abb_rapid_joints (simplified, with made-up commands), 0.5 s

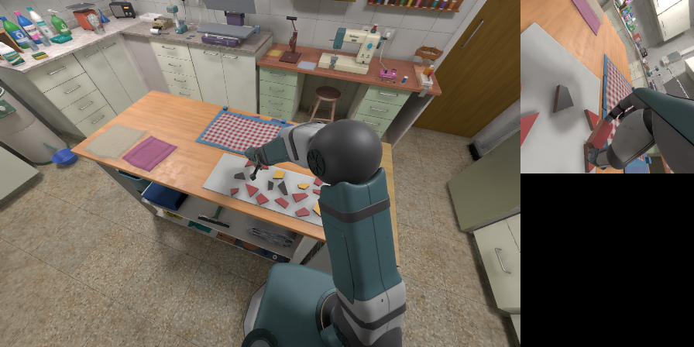R joints -41 34 107 -5 -25, 517 397 84, 29 -9 -95, 49 87 6, 31, tips 15 15 124, 16 78 125, 6 44 68. Torso joints 670. Base. Head 19 53. Camera 10 198 733, 57 20 -80, 33 -94 0
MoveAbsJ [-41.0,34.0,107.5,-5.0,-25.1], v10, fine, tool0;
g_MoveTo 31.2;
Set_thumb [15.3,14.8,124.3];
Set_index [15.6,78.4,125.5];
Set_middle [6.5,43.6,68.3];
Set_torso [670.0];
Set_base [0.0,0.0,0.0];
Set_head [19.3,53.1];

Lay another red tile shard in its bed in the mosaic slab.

MoveAbsJ [-27.0,35.5,105.1,-6.5,-23.8], v300, fine, tool0;
g_MoveTo 16.2;
Set_thumb [15.2,19.8,123.5];
Set_index [15.9,74.1,125.2];
Set_middle [6.4,43.5,68.9];
Set_base [-0.1,0.0,0.0];
